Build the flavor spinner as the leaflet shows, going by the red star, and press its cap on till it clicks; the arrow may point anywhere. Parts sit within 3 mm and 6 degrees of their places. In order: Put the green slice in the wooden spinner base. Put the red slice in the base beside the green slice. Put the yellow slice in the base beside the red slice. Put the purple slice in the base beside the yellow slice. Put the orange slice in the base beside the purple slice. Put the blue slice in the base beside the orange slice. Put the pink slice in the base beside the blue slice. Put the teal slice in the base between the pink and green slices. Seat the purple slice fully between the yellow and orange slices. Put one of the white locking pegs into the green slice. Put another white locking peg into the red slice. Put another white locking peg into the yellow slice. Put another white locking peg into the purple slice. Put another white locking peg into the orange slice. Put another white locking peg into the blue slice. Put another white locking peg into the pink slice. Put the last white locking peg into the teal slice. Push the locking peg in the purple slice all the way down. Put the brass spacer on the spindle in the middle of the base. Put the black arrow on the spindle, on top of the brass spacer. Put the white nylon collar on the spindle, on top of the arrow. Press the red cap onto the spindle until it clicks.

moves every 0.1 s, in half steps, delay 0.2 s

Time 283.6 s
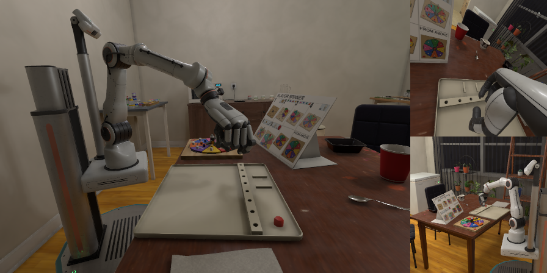C515 R524560404500600501573501432016t524540654i524593656m509562605r486557594l470555585e411468474

R523506379497518498500
R523508379496516500500
R523508379496516500500
R521510390497516498500
R519512402497514498500
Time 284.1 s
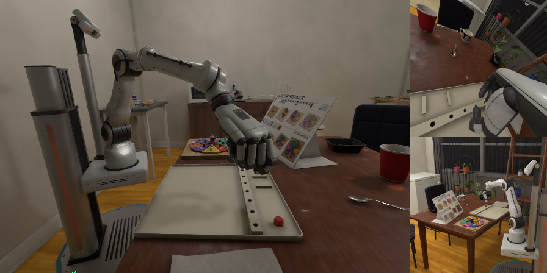C515 R530562371499600501562502422016t524540654i524593656m509562605r486557594l470555585e427479457

R517512418495512497500
R514512434497510498500
R510512455497506498500
R506512473497504498500
R502508488
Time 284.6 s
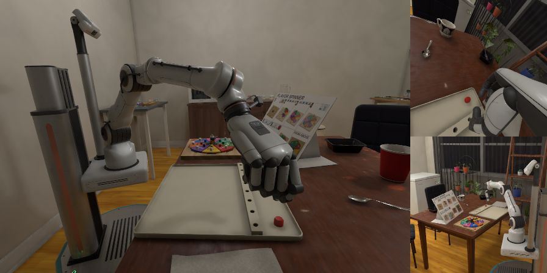C515 R534566349500600501554501416016t524540654i524593656m509562605r486557594l470555585e436493444

hold
hold
hold
hold
hold
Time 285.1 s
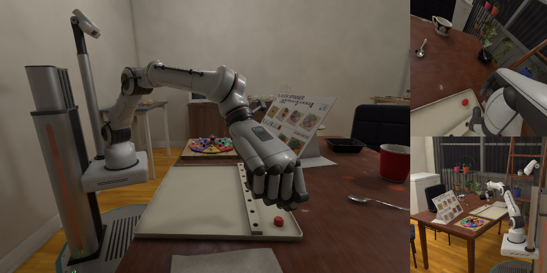C515 R535567348500600500553500415016t524540654i524593656m509562605r486557594l470555585e437494443

R498496503
hold
hold
R499498502
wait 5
R508502502
R517510503
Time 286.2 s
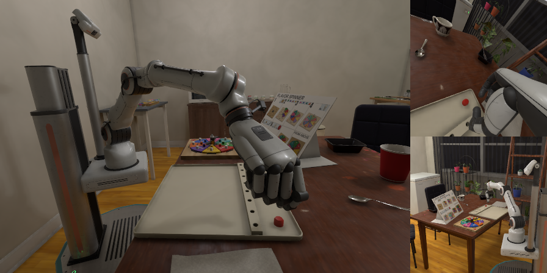C515 R535567348500600500553500415016t524540654i524593656m509562605r486557594l470555585e437494443

R525522505
R525532505
R514538503
R504542500
R500536500
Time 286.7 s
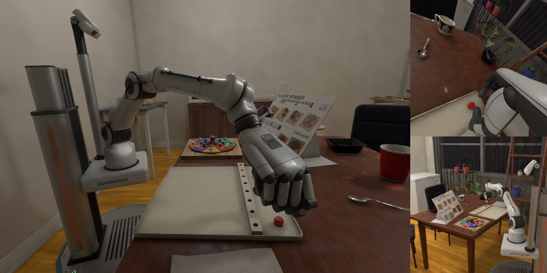C515 R540574349500600500553500415016t524540654i524593656m509562605r486557594l470555585e441499442

R497530501
R497520501
R497514501
hold
R499500502
